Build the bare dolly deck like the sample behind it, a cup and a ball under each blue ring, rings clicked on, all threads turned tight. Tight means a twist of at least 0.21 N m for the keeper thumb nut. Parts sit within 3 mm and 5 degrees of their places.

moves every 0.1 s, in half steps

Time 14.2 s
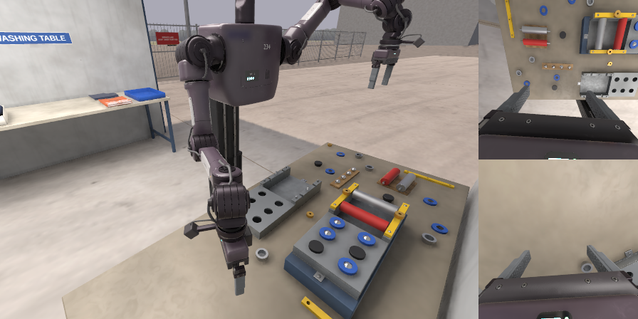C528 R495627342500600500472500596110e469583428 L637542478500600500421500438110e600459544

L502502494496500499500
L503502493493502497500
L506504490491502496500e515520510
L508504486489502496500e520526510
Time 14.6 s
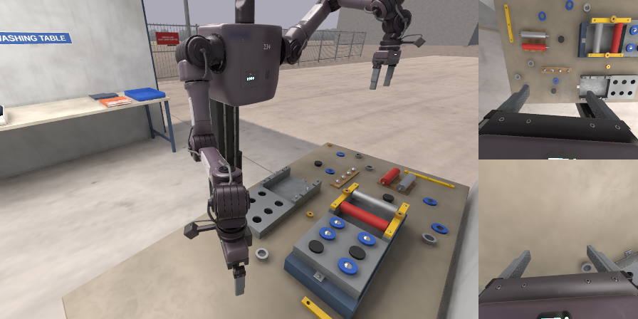C528 R495627342500600500472500596110e469583428 L639543476501600495421498439110e602461546

L510504480487500495500e520526510
L512504477485500494500e520530514
L515504474483500493500e521536517
L516502472479500494500e520540519
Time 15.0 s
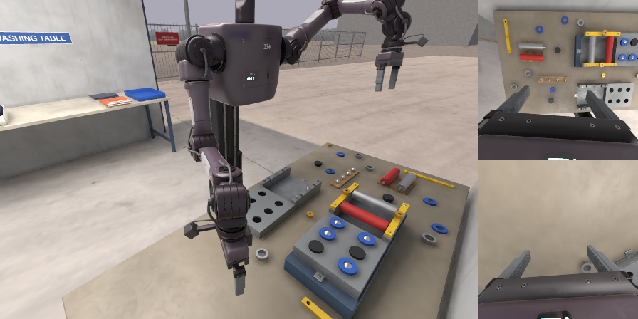C528 R495627342500600500472500596110e469583428 L642544471505599485420495440110e606468550

L517500468477498493500e522546522
L520498465476496490500e522552520
L522496466474496490500e522558522
L525492465471494491500e519562523
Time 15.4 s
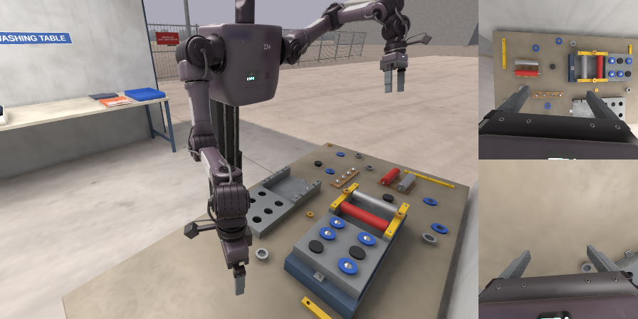C528 R495627342500600500472500596110e469583428 L647544463512594467421489439110e610480556

L527488464470490490500e518568520
L531484465467486491500e516576519
L533482470467484491500e512578518
L538478474467482491500e509582514
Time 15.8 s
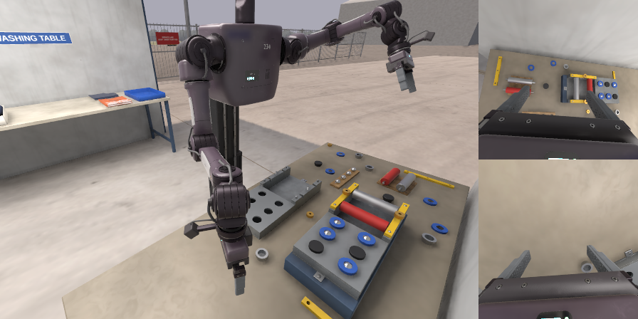C528 R496627342500600500472500596110e469583428 L654542456521584450425480436110e614497561

L540474480464478492500
L546476488464474494500
L549474496464470494500
L551478507465466497500
